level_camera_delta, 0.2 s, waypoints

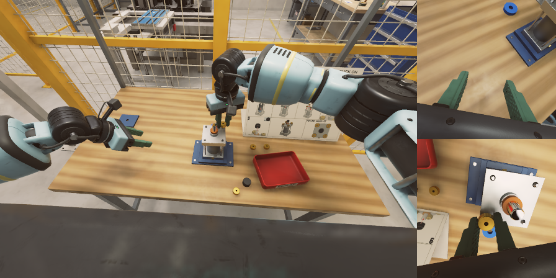R 52 405 393, 0 100 0, -95 0 -32, 23. L -231 430 343, 48 77 42, 66 0 -75, 56. Base. Camera 558, 0 78 62, 100 0 0

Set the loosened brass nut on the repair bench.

R500460500500500499490 L501499500501500499500 B500500500
